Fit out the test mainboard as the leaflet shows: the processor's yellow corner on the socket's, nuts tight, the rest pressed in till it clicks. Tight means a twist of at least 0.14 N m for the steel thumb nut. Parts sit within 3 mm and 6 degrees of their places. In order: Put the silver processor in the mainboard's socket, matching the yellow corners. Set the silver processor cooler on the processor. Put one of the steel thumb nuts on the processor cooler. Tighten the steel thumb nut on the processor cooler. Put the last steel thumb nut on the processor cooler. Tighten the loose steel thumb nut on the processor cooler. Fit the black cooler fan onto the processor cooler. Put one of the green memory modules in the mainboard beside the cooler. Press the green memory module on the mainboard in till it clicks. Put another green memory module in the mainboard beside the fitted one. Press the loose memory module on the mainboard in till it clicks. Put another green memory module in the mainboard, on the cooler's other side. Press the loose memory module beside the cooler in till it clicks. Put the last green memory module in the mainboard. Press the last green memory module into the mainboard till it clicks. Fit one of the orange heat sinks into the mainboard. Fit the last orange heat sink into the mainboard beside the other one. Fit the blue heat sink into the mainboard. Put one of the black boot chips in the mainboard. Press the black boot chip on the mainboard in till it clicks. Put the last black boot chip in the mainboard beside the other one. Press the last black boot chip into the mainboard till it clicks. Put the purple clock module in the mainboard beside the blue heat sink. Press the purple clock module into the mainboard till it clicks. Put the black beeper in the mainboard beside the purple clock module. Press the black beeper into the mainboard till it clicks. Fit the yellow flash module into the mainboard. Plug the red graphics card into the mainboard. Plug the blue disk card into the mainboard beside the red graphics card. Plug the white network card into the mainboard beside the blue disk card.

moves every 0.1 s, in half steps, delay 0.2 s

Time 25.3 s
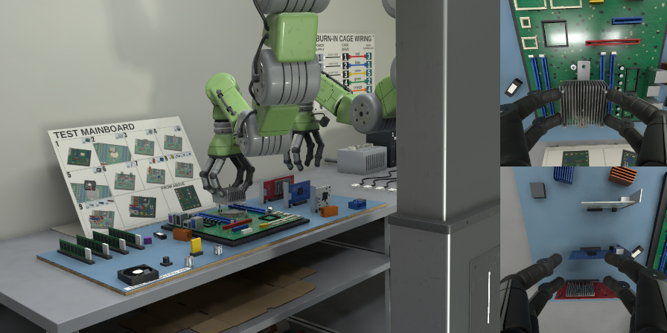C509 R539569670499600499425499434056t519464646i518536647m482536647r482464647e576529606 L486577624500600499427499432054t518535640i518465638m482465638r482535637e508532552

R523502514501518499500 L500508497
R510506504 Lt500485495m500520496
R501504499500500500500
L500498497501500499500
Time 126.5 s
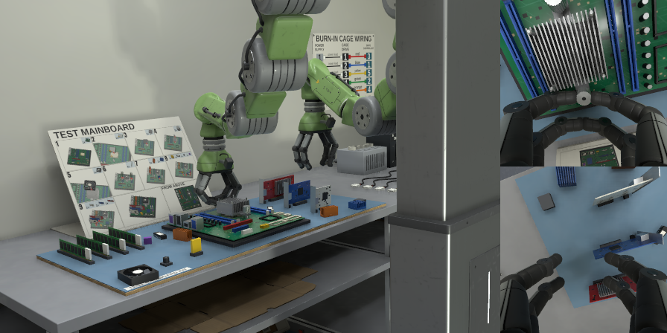C509 R546570676500600500412500452056t519464646i518536647m482536647r482464647e578531610 L476589639500600500412500453012t518514631i518486631m482494629r482505630e502523566

L500498497t500502499i500498500m500498499r500502499
Lt500508501i500492500m500488500r500512500
Lt500506500i500493500m500488501r500513501
Lt500503500i500496500
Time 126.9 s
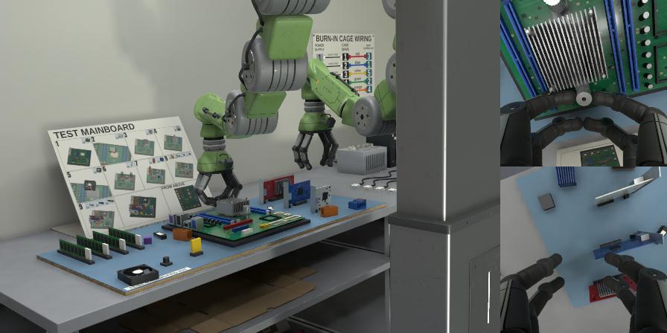C509 R546570676500600500412500452056t519464646i518536647m482536647r482464647e578531610 L476589639500600500411500454018t518517631i518483631m482491629r482508630e502523566

Lt500499500i500501500
Lt500498500
Lm500499500
hold
hold
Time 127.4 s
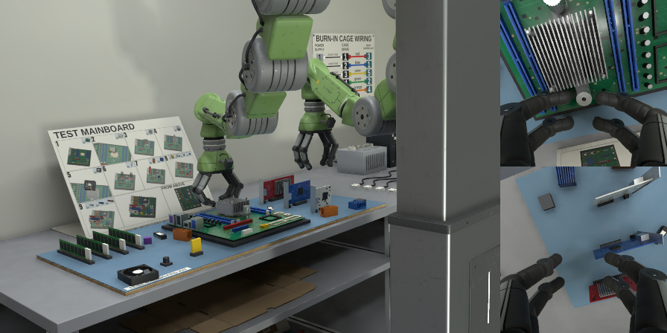C509 R546570676500600500412500452056t519464646i518536647m482536647r482464647e578531610 L476589639500600500411500454026t518521631i518479631m482480630r482520631e502523566

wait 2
L500496497
hold
L500490497
L500480497
L500468497
L501458496
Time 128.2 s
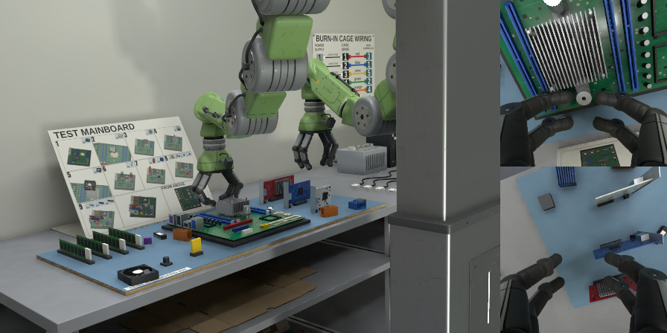C509 R546570676500600500412500452056t519464646i518536647m482536647r482464647e578531610 L476588639500600500411500454025t518520631i518479631m482480630r482520631e502523566

L501454496
L500458497
L500472497
L500486497
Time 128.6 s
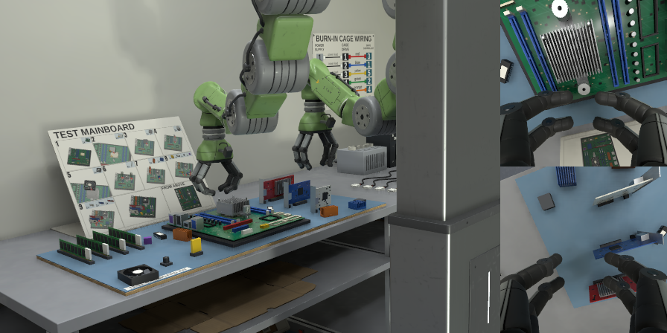C509 R546570676500600500412500452056t519464646i518536647m482536647r482464647e578531610 L476581639500600501411500454025t518520631i518479631m482480630r482520631e502522565

hold
hold
hold
Lt500506506i500494506m500494506r500506506
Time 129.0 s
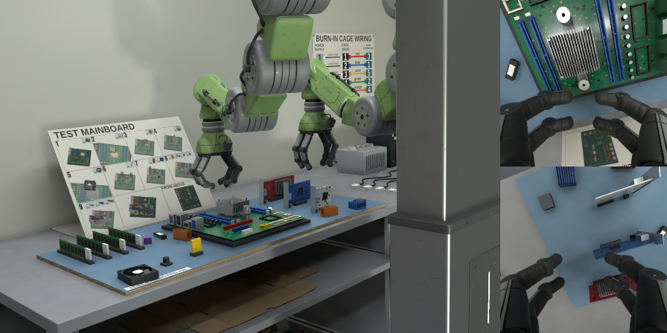C509 R546570676500600500412500452056t519464646i518536647m482536647r482464647e578531610 L476577639500600500411500454025t518520631i518479631m482480630r482520631e502521566

Lt500522515i500478515m500477515r500523515
Lt500538516i500459516m500459517r500541516
Lt500544509i500455509m500455509r500546509
Lt500527502
Lt500516498i500485498m500484498
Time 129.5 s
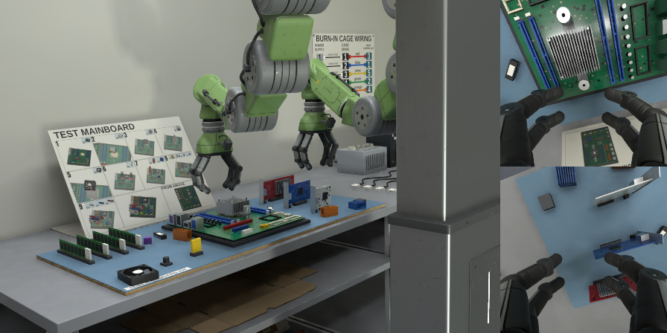C509 R546570676500600500412500452056t519464646i518536647m482536647r482464647e578531610 L476577639500600500411500454068t518542646i518458646m482458645r482542646e502521566

Lr500504499
hold
L498496496t500496500i500502500m500503500r500498500
L497492492t500488500i500508500m500509500r500492500
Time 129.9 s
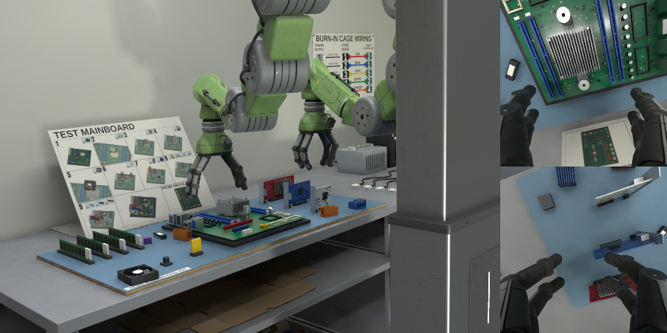C509 R546570676500600500412500452056t519464646i518536647m482536647r482464647e578531610 L476577639500600500411500454126t518572647i518427647m482426647r482573647e502521566

L497488483t500488500i500511500m500512500r500489500
L491490461t500491499i500511499m500511499r500490499
L483494434500498500500t500494499i500510499m500511499r500490499
L474500406t500496500i500511500m500512500r500490500
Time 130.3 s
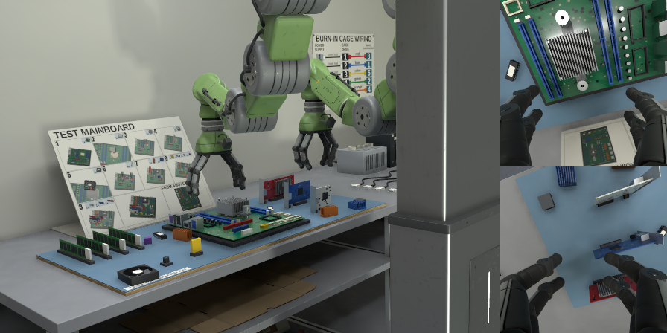C509 R546570676500600500412500452056t519464646i518536647m482536647r482464647e578531610 L476576638500600500411500454112t518563647i518435647m482435647r482566647e502522565

L469500387500496500500t500496500i500512500m500513500r500488500
L465500378t500495500i500511500m500506500r500489500
L464500376497494500500t500493500i500505500m500505500r500496500
L465500378497494500500t500492500i500503500m500503500r500496500
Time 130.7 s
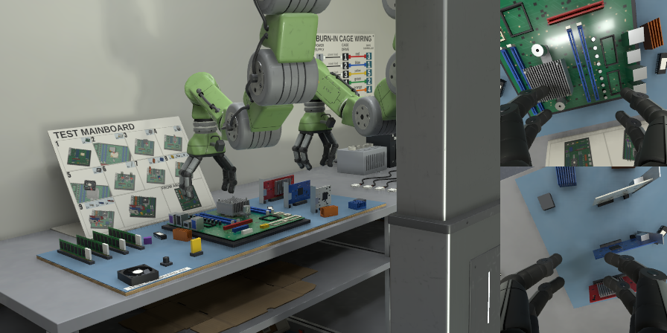C509 R546570676500600500412500452056t519464646i518536647m482536647r482464647e578531610 L471576621500600501412500452092t518556647i518448647m482449646r482553647e503530551

L466502379497494500500t500501500i500504500m500504500r500496500
L466502376497494500500t500496500i500514499m500514499r500485499
L465500378497494500500t500498500i500501500m500501500r500499500
L466500376497494500500t500495500i500502500m500503500r500497500
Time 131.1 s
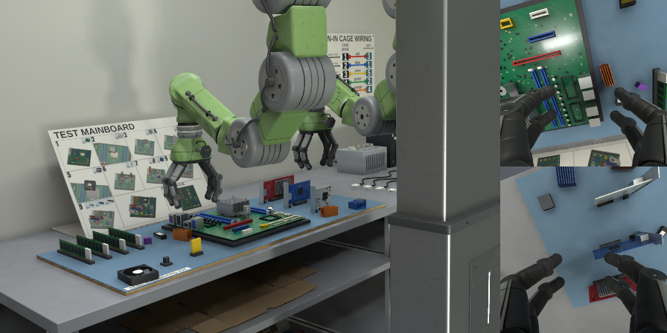C509 R546570676500600500412500452056t519464646i518536647m482536647r482464647e578531610 L464576596500600502414500449078t518549647i518455647m482454646r482546647e505535534

L466502376497494500500i500493500m500494500r500506500
L466502376497494500500i500496500m500496500
L465500378497494500500
L465502378497494500500
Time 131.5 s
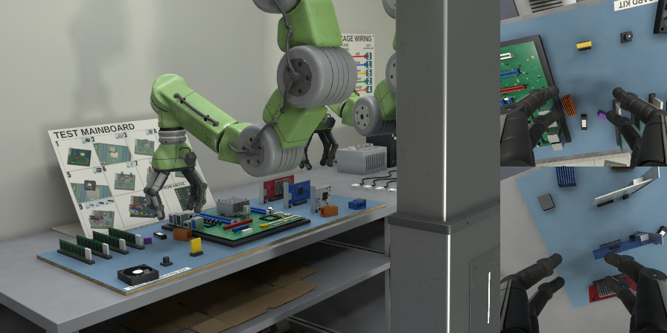C509 R546570676500600500412500452056t519464646i518536647m482536647r482464647e578531610 L457576571500600501416500445071t518546647i518459646m482459646r482541647e511537520

L465504378497494500500
L466512379
L468522383497496500500
L474538403
